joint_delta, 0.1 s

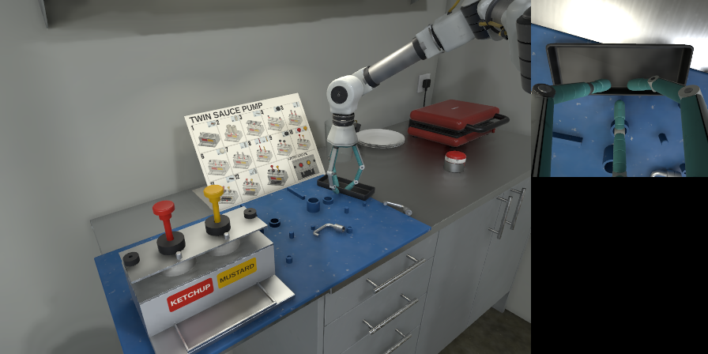R joints 70 114 -106 83 -77 57 37, 165 -722 30, 0 0 -100, -30 95 0, 28, tips 0 -21 199, 18 10 200, -17 10 200. Torso joints 497. Base. Camera 381 203 525, 1 -90 -43, -100 2 -6

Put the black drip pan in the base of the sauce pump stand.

R500500499499501499499498t500503500i498499500m502498500 B500500500
